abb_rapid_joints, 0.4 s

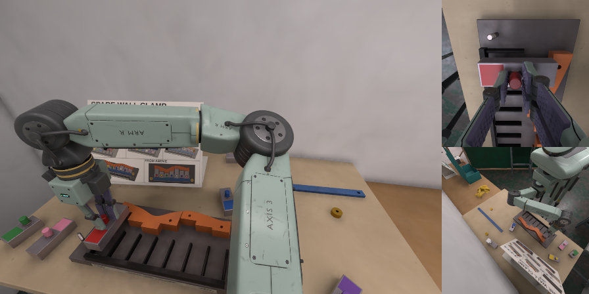R joints -3 113 -75 110 -63 95 19, 418 382 100, -1 -1 -100, 99 14 -1, 18. Torso joints 580. Base. Camera 241 29 480, 80 27 -54, 32 -95 0
MoveAbsJ [-3.0,113.0,-75.2,109.5,-62.8,95.5,18.8], vmax, fine, tool0;
g_MoveTo 18.1;
Set_torso [579.9];
Set_base [0.0,0.0,0.0];

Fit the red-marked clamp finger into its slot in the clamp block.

MoveAbsJ [-2.9,112.6,-75.8,110.2,-63.4,94.8,19.0], vmax, fine, tool0;
g_MoveTo 0.4;
